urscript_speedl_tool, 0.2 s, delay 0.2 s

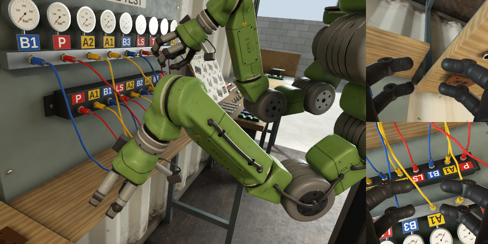R -48 99 711, -66 71 22, -50 -21 -84, 32, tips 19 -24 131, 18 24 130, -18 24 131, -18 -24 131. L -117 330 402, -50 87 5, -10 0 -99, 33, tips 18 24 131, 18 -24 131, -18 -24 131, -18 24 131. Base. Camera 452, 4 36 93, 100 -10 0

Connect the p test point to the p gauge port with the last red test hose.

speedl(in_tool([0.015, -0.231, 0.008, 0.17, 0.01, 0.01]), a=5) # right
rq_move(191) # right
set_thumb([0.000, 0.000, 0.000]) # right
set_index([0.000, 0.000, 0.000]) # right
set_middle([0.000, 0.000, 0.000]) # right
set_ring([0.000, 0.000, 0.000]) # right
speedl(in_tool([0.000, 0.000, 0.000, 0.00, 0.00, 0.00]), a=5) # left
rq_move(189) # left
set_thumb([0.000, 0.000, 0.000]) # left
set_index([0.000, 0.000, 0.000]) # left
set_middle([0.000, 0.000, 0.000]) # left
set_ring([0.000, 0.000, 0.000]) # left
set_base([0.000, 0.000, 0.00])
